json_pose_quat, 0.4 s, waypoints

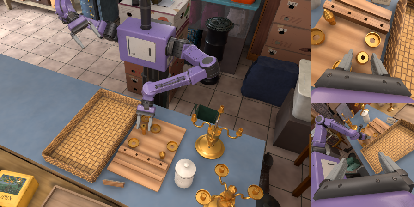R 399 -153 434, 17 74 -66, 88 -41 -24, 94. L 545 213 66, 61 11 -79, 17 -99 0, 54. Base. Camera 1272 596 1101, -64 -28 -72, -40 92 1
{"right": {"position": [0.399, -0.153, 0.434], "rotation": [0.308, -0.792, -0.448, -0.279], "gripper": 0.094}, "left": {"position": [0.545, 0.213, 0.066], "rotation": [0.028, -0.942, -0.081, -0.325], "gripper": 0.054}, "base": [0.000, 0.000, 0.000]}

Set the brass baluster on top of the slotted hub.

{"left": {"position": [0.545, 0.213, 0.075], "rotation": [0.029, -0.941, -0.085, -0.325], "gripper": 0.026}, "base": [0.000, 0.000, 0.001]}
